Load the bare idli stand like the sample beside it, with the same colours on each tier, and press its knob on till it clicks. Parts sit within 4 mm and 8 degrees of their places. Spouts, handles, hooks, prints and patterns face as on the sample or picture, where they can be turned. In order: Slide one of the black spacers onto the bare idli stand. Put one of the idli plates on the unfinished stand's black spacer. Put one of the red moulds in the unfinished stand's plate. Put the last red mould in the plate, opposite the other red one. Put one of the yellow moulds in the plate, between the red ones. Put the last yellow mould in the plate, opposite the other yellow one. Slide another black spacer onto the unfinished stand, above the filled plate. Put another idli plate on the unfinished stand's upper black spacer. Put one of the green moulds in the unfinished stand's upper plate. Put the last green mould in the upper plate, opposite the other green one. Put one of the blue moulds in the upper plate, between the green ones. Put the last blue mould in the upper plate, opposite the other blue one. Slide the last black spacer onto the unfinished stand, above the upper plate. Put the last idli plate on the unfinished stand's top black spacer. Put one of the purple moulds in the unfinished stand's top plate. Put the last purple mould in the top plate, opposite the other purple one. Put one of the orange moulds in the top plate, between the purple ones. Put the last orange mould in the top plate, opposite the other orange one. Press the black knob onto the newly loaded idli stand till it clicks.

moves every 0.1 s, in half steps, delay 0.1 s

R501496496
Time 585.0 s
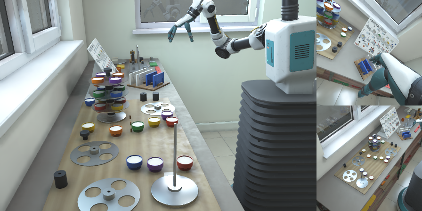C521 R531555639500600500400500501096t515488623i521606624m504606625r487607622l472604602e599571661

E491501
E467505
E433509
E400513
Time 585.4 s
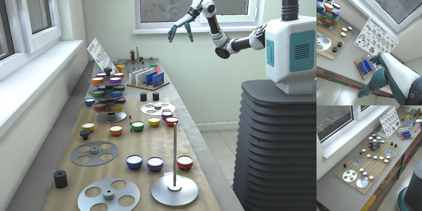C521 R531556639500600500400500501096t515488623i521606624m504606625r487607622l472604602e599571661

E378516
E370518
E377517
E401514
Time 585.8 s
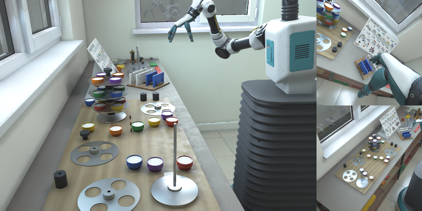C521 R531556639500600500400500501096t515488623i521606624m504606625r487607622l472604602e599571661

E436509
hold
hold
hold
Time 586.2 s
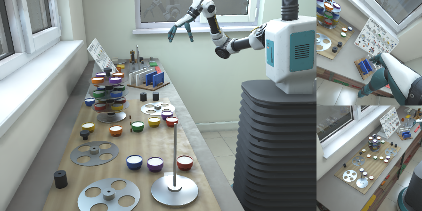C521 R531556639500600500400500501096t515488623i521606624m504606625r487607622l472604602e599571661

hold
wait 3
Ri499500500m500496500
Ri497500500m500476497r500484501l500495502
Ri496500500m501450480r500456492l502471507
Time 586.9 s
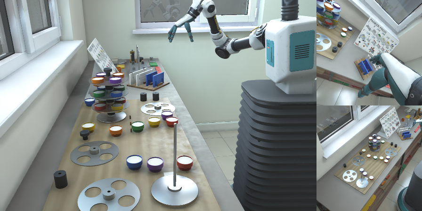C521 R531556639500600500400500501096t515488623i520606624m504603625r487606622l472604602e599571661

Ri495500500m502447456r502439465l506443491
Rm502468458r503455448l507443463
Rm501489476l504470455
Rl500494469
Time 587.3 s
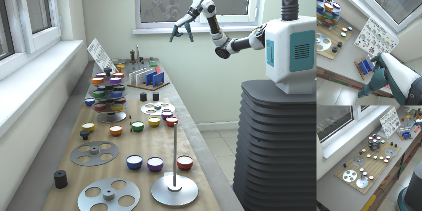C521 R531556639500600500400500501072t515488623i515605624m506545581r490540578l479539581e599571661

Rm500499495l500500491
Rr500501496l501501496
hold
R502488499r500500498l501500498
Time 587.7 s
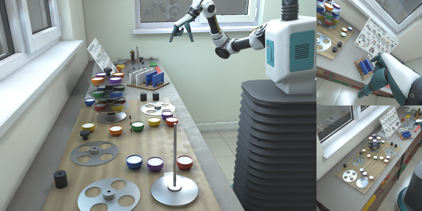C521 R531556639500600500400500501072t515488623i515605624m506544575r490540568l479539561e599571661

R503472498501500502500r500500499l500500499e502482499
R502454496e496470490
R504440495e491460482
R502440496500500500500e491458482
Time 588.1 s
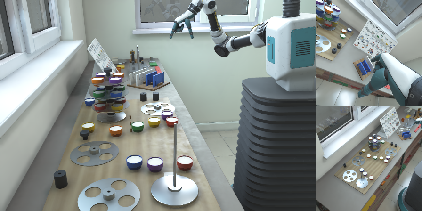C521 R531549639499600500400499501072t515488623i515605624m506543575r490540566l479539559e597568660

R502444499e501456490
R504442500499500503500e508450497
R506440498e511450503
R508442497500500504500e513450501
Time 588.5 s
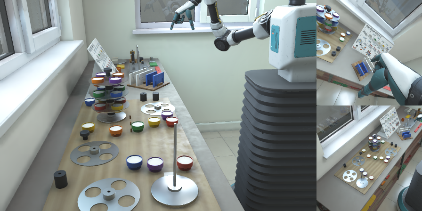C521 R532538639498600500400498501072t515488623i515605624m506543575r490540566l479539559e596559656

R507452496e519454504
R504474495e519470507
R502490496
hold
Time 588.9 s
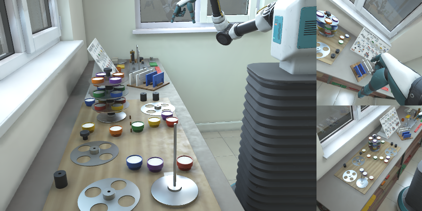C521 R533531639497600500400497501072t515488623i515605624m506543575r490540566l479539559e598550656

hold
hold
hold
hold
hold
